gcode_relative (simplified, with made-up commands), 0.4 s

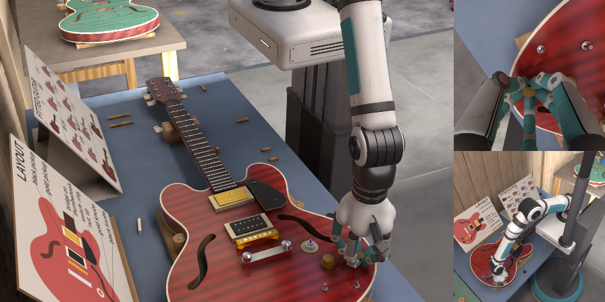R 168 569 82, 0 0 -100, 25 -97 0, 15, tips 0 -15 145, 14 -4 145, 8 13 146, -10 13 146, -15 -5 146. Base. Camera 634 1133 802, -29 -78 -56, -93 36 -3

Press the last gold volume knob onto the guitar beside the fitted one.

G91 G1 X0.1 Y-0.3 Z7.7 A0.0 B0.0 C0.0 S16.8
M100 (thumb) 0.0 -7.5 3.5
M100 (index) 10.0 -2.6 5.0
M100 (middle) 6.2 11.1 6.3
M100 (ring) -6.5 10.7 5.6
M100 (little) -10.4 -2.6 5.6
